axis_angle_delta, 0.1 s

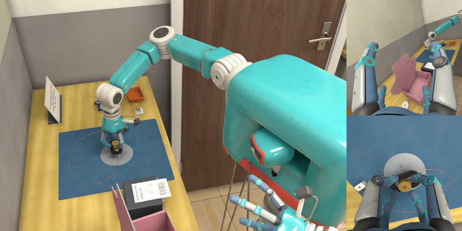R 320 -534 60, 0 -1 -100, 100 1 0, 38, tips 0 -26 123, 26 0 123, 0 25 123, -25 0 123. L 370 117 382, 38 -92 -7, -83 -38 42, 126, tips 0 73 123, 73 0 123, 0 -73 123, -73 0 123. Base. Camera 752 407 996, -46 -63 -62, -80 59 0

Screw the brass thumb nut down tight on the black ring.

right position: 0.0 0.0 0.0; rotation: -0.11 0.13 -0.99 0.1; gripper: 2.7; thumb: 0.0 0.6 0.0; index: -0.5 0.0 0.0; middle: 0.0 -0.5 0.0; ring: 0.4 0.0 0.0
left position: 0.0 0.0 0.0
base: 0.0 0.0 0.0
